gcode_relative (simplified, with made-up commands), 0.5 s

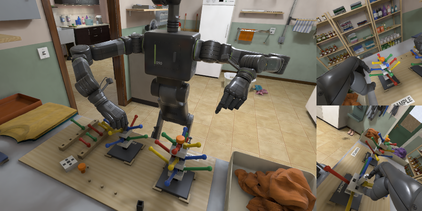R 466 -50 177, -14 2 -99, 7 100 1, 16, tips 15 25 124, 15 69 125, 7 44 69, -9 40 63, -21 38 57. L 356 333 312, 24 -34 -91, -97 1 -26, 18, tips 15 -24 124, 16 -70 125, 6 -44 74, -10 -40 66, -22 -39 60. Base. Camera 957 341 644, -79 -34 -50, -41 91 2

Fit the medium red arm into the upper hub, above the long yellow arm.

T1 G91 G1 X8.3 Y-36.9 Z27.2 A0.0 B0.5 C-18.1 S15.8
T1 M100 (middle) 0.1 -0.3 3.7
T1 M100 (ring) -0.9 -0.1 2.9
T1 M100 (little) 0.3 0.8 1.7
T2 G91 G1 X0.0 Y0.0 Z0.0 A0.0 B0.0 C0.0 S17.6
